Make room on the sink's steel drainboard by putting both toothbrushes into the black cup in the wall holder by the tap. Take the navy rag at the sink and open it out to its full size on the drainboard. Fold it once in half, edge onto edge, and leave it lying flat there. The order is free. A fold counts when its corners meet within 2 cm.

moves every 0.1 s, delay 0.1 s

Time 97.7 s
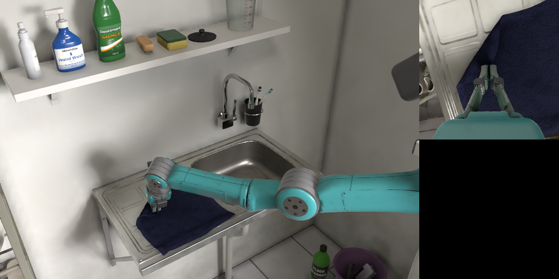C532 R448728511481590539594505535003

R486481504491513519500
R484486504488516522500
R483491504487517524500
R485495504488515522500
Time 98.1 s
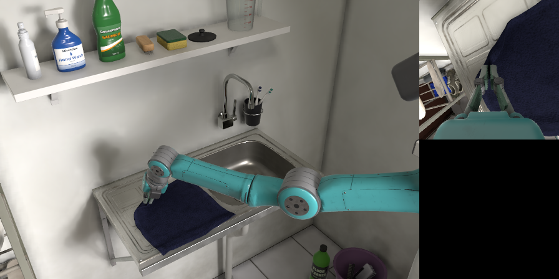C532 R442722512465588533594532514003

R488499503489512519500
R491500502492509514500
R494499501495506509514
R496497500497503505500
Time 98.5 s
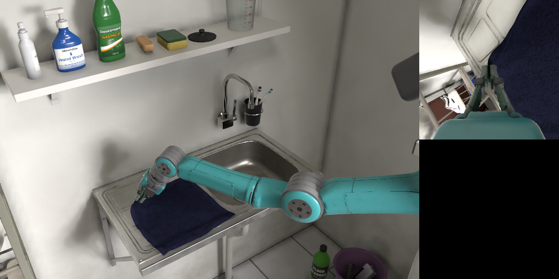C532 R436721514447580528582557490003

R498497500
R499497500
hold
hold
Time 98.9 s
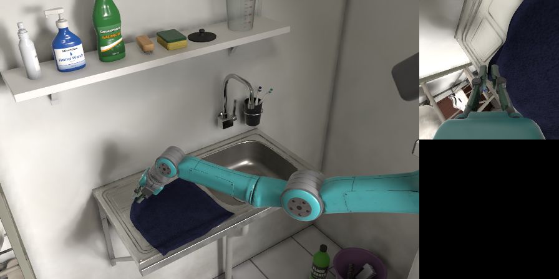C532 R434721514445579527579560486016

hold
R500499501501499502500
R497500502503499503500
R494503503504499506500
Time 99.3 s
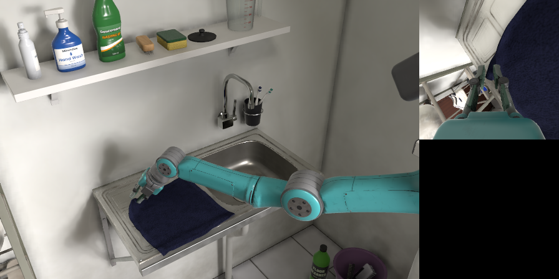C532 R434721515443577528578562488017

R490504504505498508500
R490506505506498509500
R490504504506498509500
R493504503505499507500
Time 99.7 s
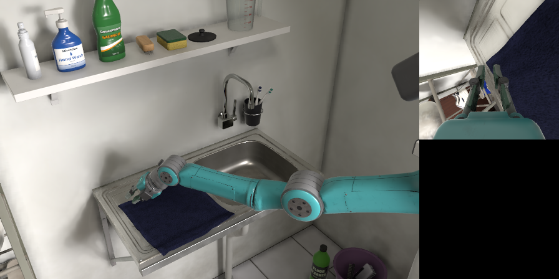C532 R429724517434568532571571495017

R495500502504499505500
R498496501
R501491500
R503485499
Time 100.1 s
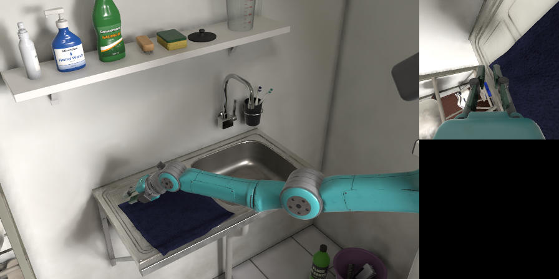C532 R427724518430563534567575499017

R505480498
R508473497
R512471495
R515474494
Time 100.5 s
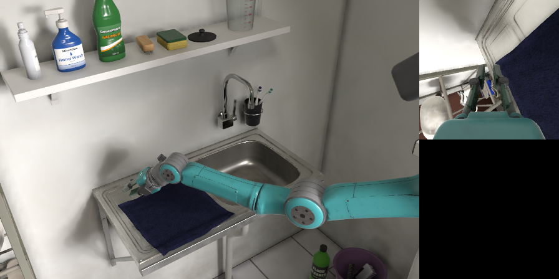C532 R429715517430563534567575499017

R516478493
R513484494
R509489496
R505494498
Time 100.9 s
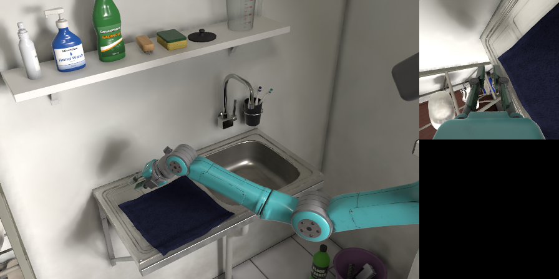C532 R434707514430563534567575499017

hold
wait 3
R501498501
hold
hold
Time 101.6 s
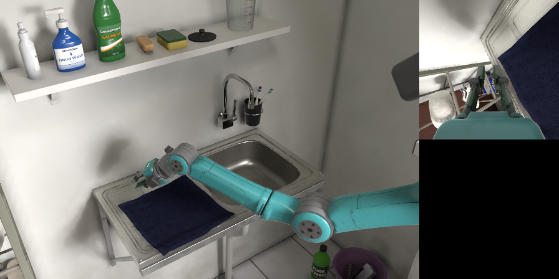C532 R435707514430563534567575499017

hold
R505501500502498497504
R510504500505496492515
R517509501508492485500
R523513501510488479523
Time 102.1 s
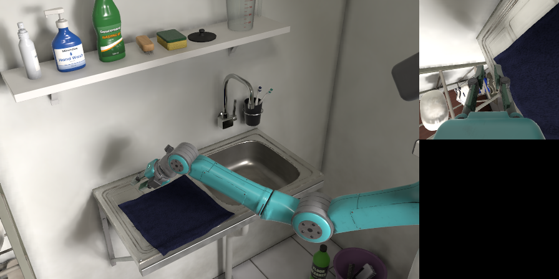C532 R438708514434567534573568506028

R527516502511484475500
R529517501510482473515
R530517502509481473500
R529517501507481473513
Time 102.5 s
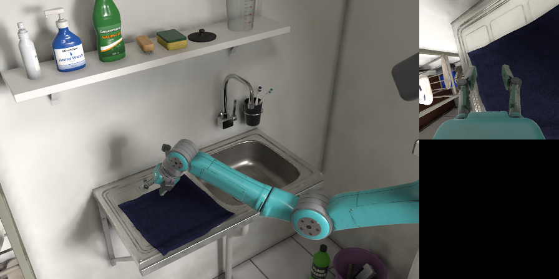C532 R449716515454583532587535534056

R526518501504482476500
R522517501502484480504
R516517500501489486500
R509516499501494492500
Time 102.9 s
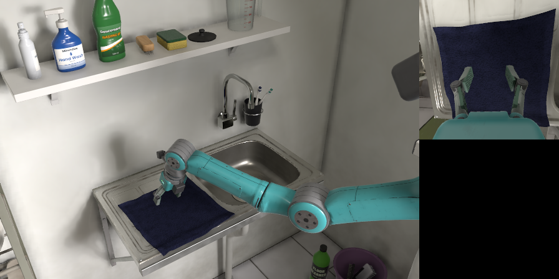C532 R459724516476593528582504557067

R504514499500497497500
R502512500500499499500
R502510500
R501505500
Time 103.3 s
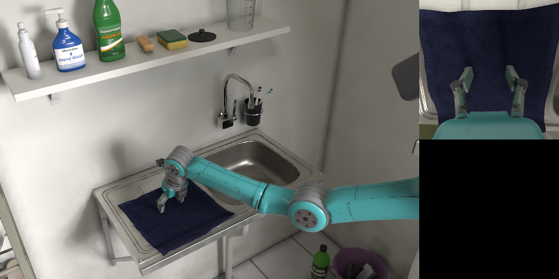C532 R461731516480594527580500560067

R499502502500501501500
R498500505500503500500
R496500510500505500500
R494500513500506500500
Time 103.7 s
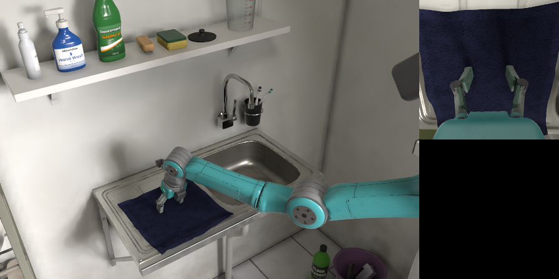C532 R459732517480594528581500558067

R495500512500505500500
R497498508500503501500
R500491504500502501500
R501483501
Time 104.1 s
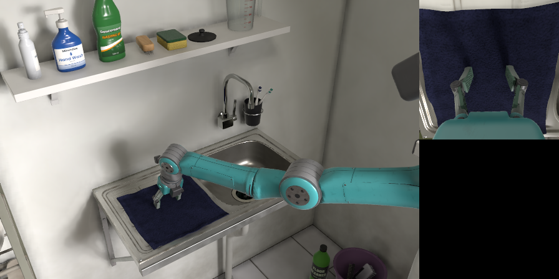C532 R457732522482594529585500553067

R501478500
R502480500
R502487499
hold
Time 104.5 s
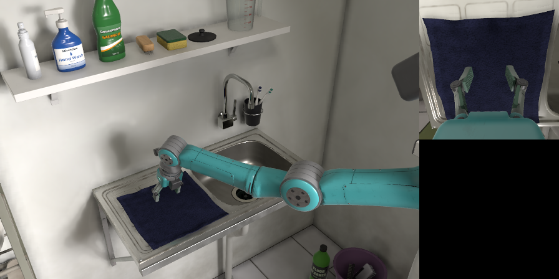C532 R457724522482594529585501552067

hold
hold
R500496494500500500496
R498494487499500499484
R494492477498500499500
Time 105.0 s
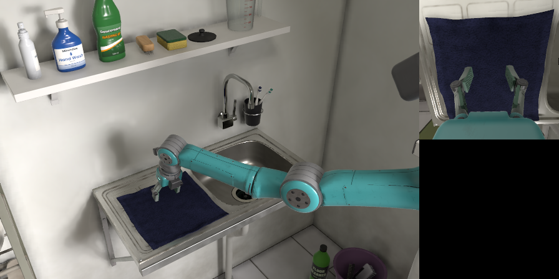C532 R457723520482594529585500552067

R491490467497501499473
R489491458497501498500
R488491453497500498481
R488495452497499498500
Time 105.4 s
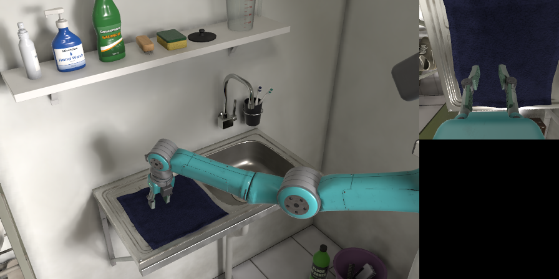C532 R452720505484596525586501552037

R488501455497499498500
R490503462
R493503469499499499500
R495502479499499499500
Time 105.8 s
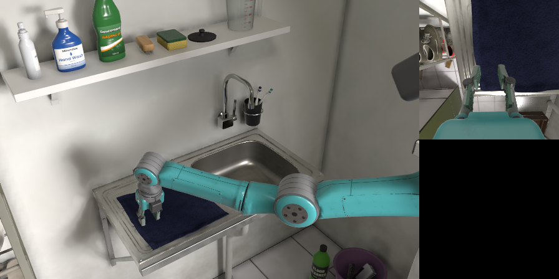C532 R446721487486597522585500553036

R497500486
R500499494499500500500
hold
hold
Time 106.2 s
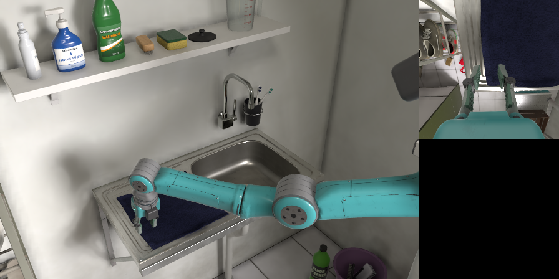C532 R445722482487597521585500553036

hold
R501498500
hold
R502501500
R502505500
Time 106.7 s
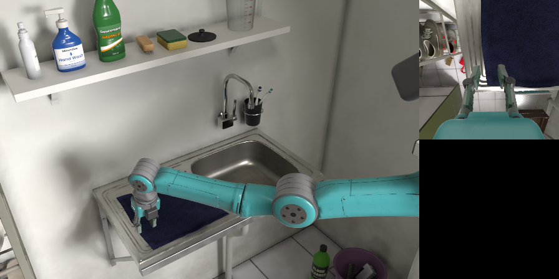C532 R444722482487597520585500553036

R502510500
R502514500
R503515500
R503513500
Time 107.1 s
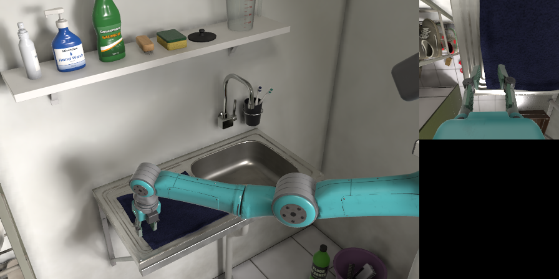C532 R445727482487597520585500553036

R502509499
R501504499
hold
hold
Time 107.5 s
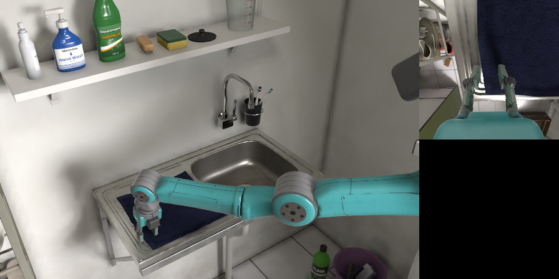C532 R445731482487597521585500553036

hold
R502500500500500500491
hold
hold
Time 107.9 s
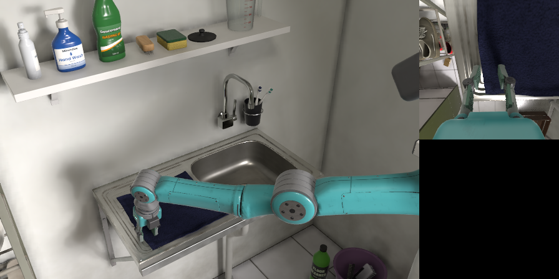C532 R445731483488597521585499553036

hold
hold
hold
R503501500500500501490
R504501501
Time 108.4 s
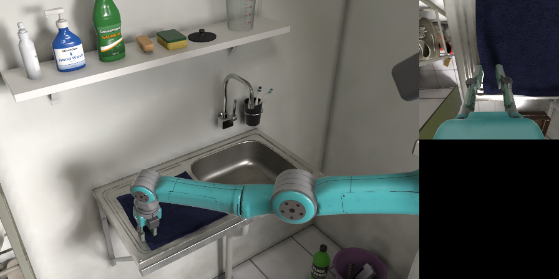C532 R445731483488597521585499553027

R506501501500500500490
R506501502
R506501502500500500495
R507501503500500500495
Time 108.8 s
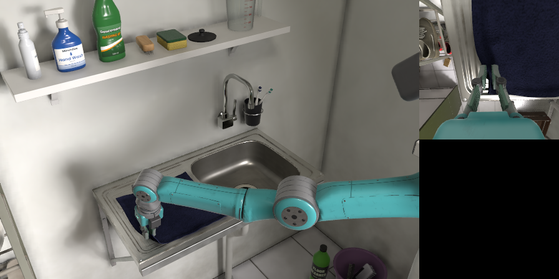C532 R446731483487597521585500553010

R507501502
R506501502
R505502502
R504502501500500500490
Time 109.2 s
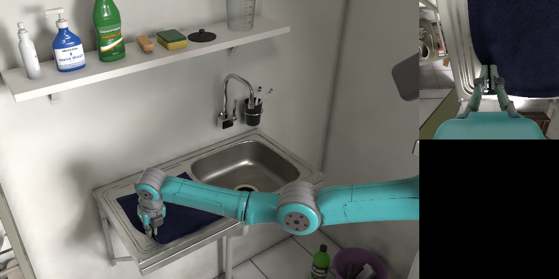C532 R448731484487597521585500553004

hold
hold
hold
R504498500
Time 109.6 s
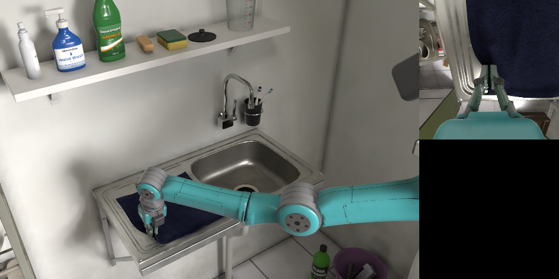C532 R448731485487597521585500553004

R506494502499499501500
R510489505
R513482507498500502500
R515475509498500504500
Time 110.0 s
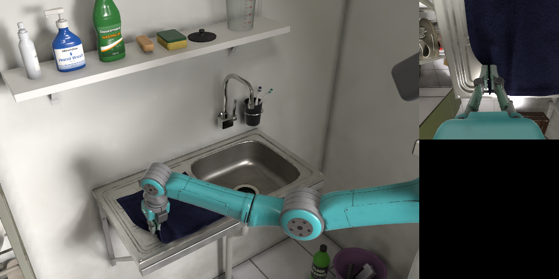C532 R451728486485597519584502554004

R517473511497500504500
R519473511497500504500
R520473511496500506500
R520475512495500508500
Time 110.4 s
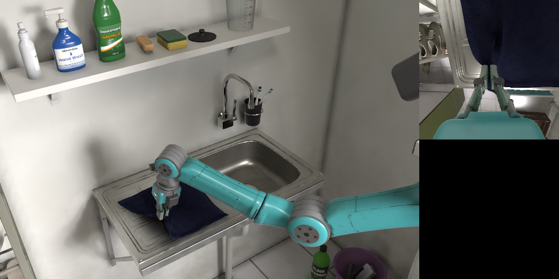C532 R458717491479596515584510553004

R521477513494500509500
R522480514492500512500
R523484514490500514500
R524492515489500515500
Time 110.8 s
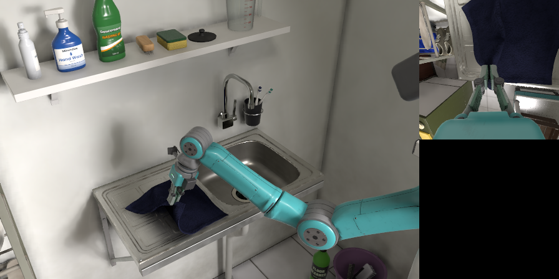C532 R467708497463593506581529551004

R524500515490500515500
R523508515490500515500
R523513514491500513500
R521514513493500511500
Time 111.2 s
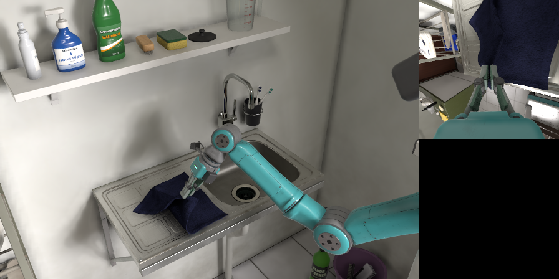C532 R477710503444582493572553545003

R518512510494500510500
R513508507495500507500
R508505504497500504500
R504501502
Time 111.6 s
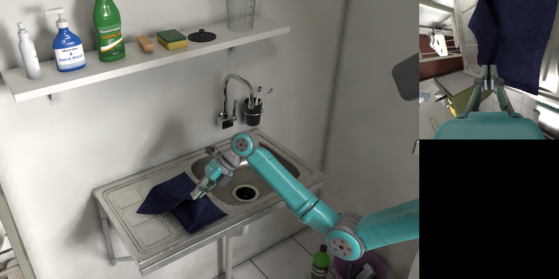C532 R484714507434574487564565540003

hold
hold
hold
hold
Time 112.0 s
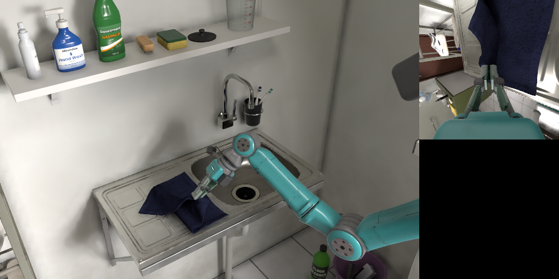C532 R484715507433573487564565540003

hold
R500499499
hold
R500499499500500501500
R501499499
hold
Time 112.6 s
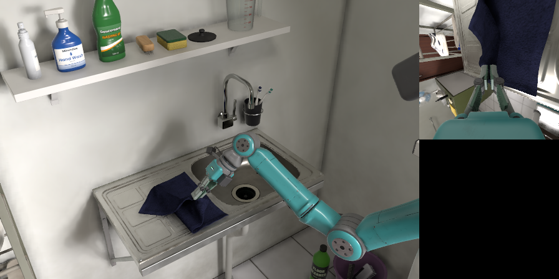C532 R484715507433573487564565540003

hold
R503501501499500501500
R505504502499500502500
R509508505498500503500
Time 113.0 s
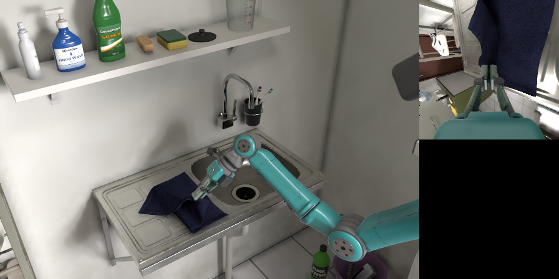C532 R485716507433573486563566540003

R513512507497500505500
R516515508496500506500
R516517508496500506500
R513516508497500505500
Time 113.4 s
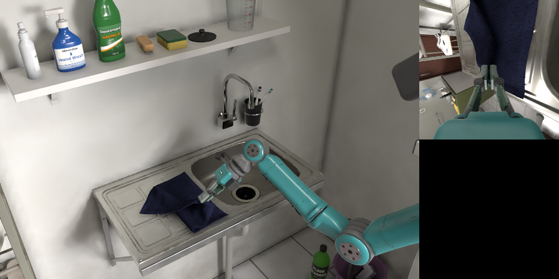C532 R490722511428567483558572537003

R511513506498500504500
R508508504499500503500
R505505502499500501516
R502502501
